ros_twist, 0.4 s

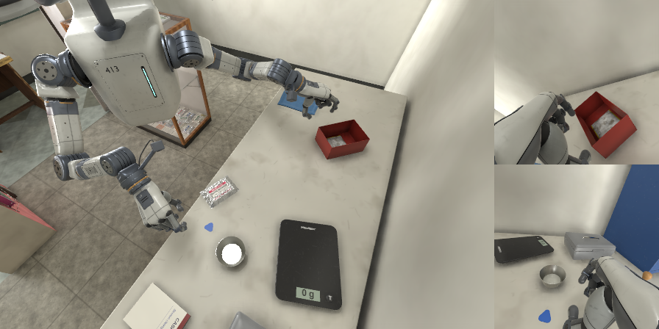R 485 65 965, 15 44 -88, 97 12 23, 24, tips 16 20 106, 17 74 107, 6 43 74, -10 40 66, -21 39 60. L 251 579 996, 12 27 -96, -22 -93 -29, 41, tips 15 -8 116, 15 -85 118, 6 -44 74, -10 -41 65, -22 -39 60. Camera 762 184 1533, -57 13 -81, 27 96 -4

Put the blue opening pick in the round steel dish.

right_twist: {linear: {x: 0.002, y: 0.035, z: -0.043}, angular: {x: -0.57, y: -0.13, z: -0.03}}
right_gripper: {position: 0.024}
right_thumb: {thumb_x: 0.000, thumb_y: 0.000, thumb_z: 0.000}
right_index: {index_x: 0.000, index_y: 0.000, index_z: 0.000}
right_middle: {middle_x: 0.000, middle_y: 0.000, middle_z: 0.000}
right_ring: {ring_x: 0.000, ring_y: 0.000, ring_z: 0.000}
right_little: {little_x: 0.000, little_y: 0.000, little_z: 0.000}
left_twist: {linear: {x: -0.018, y: -0.035, z: 0.016}, angular: {x: 0.11, y: -0.03, z: -0.08}}
left_gripper: {position: 0.041}
left_thumb: {thumb_x: 0.000, thumb_y: 0.000, thumb_z: 0.000}
left_index: {index_x: 0.000, index_y: 0.000, index_z: 0.000}
left_middle: {middle_x: 0.000, middle_y: 0.000, middle_z: 0.000}
left_ring: {ring_x: 0.000, ring_y: 0.003, ring_z: 0.002}
left_little: {little_x: 0.000, little_y: 0.000, little_z: 0.000}
